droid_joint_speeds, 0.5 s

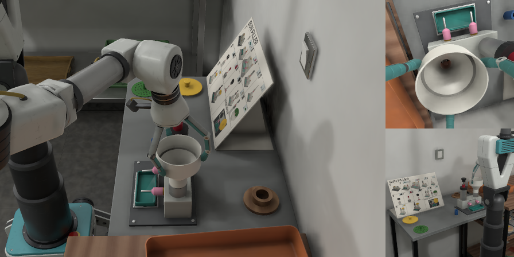R joints 78 75 -92 134 74 -72 15, 453 -282 164, 15 13 -98, 68 70 19, 105, tips 0 -58 199, 53 30 199, -49 29 199. Torso joints 479. Camera 397 -1047 897, 9 76 -64, 100 -9 3

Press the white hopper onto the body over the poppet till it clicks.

[0.00, 0.00, 0.01, -0.01, 0.01, 0.00, -0.01, 0.48, 0.000, 0.000, 0.000, -0.002, 0.004, 0.001, 0.000, 0.000, 0.000, -0.001]
